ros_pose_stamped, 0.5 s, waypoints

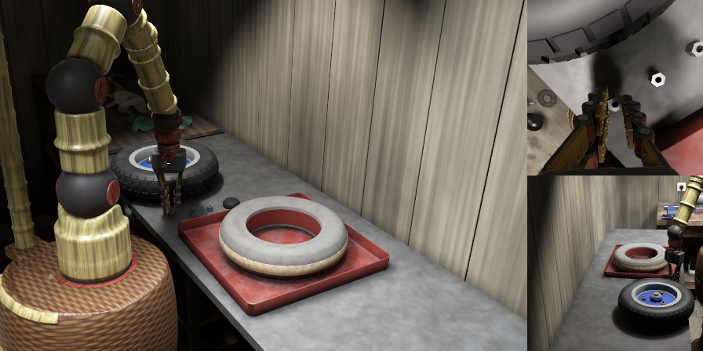R 424 174 47, 0 1 -100, 58 -81 0, 16. Base. Camera -600 -960 849, 72 55 -42, 62 -78 3
pose: {position: {x: 0.4238, y: 0.1743, z: 0.0469}, orientation: {x: -0.952, y: -0.306, z: -0.003, w: 0.002}}
gripper: {position: 0.0160}
base: {forward: 0.0000, left: 0.0000, turn_left: 0.000}

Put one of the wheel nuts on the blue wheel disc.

pose: {position: {x: 0.4271, y: 0.1805, z: 0.1337}, orientation: {x: -0.860, y: -0.510, z: -0.001, w: 0.002}}
gripper: {position: 0.0004}
